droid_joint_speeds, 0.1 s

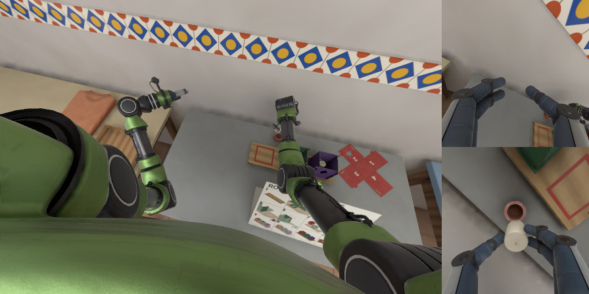R joints -10 31 61 -31 -65 -127, 699 -168 111, 0 0 -100, -80 60 0, 30, tips 0 -25 145, 12 22 146, -12 24 146. L joints 37 4 114 82 -85 76, 581 345 337, 82 -20 -54, 13 -85 51, 33, tips 0 26 145, 12 -24 146, -12 -24 146. Torso joints 723. Base. Camera 95 18 908, 43 12 -90, 27 -96 0

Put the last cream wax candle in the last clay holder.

[0.08, -0.15, 0.13, 0.03, 0.06, -0.07, 0.88, 0.000, 0.000, 0.000, 0.000, 0.000, 0.000, 0.000, 0.000, 0.000, 0.00, 0.00, 0.00, 0.00, 0.00, 0.00, 0.74, 0.000, 0.000, 0.000, 0.000, 0.000, 0.000, 0.000, 0.000, 0.000, 0.000, 0.000, 0.000, 0.00]
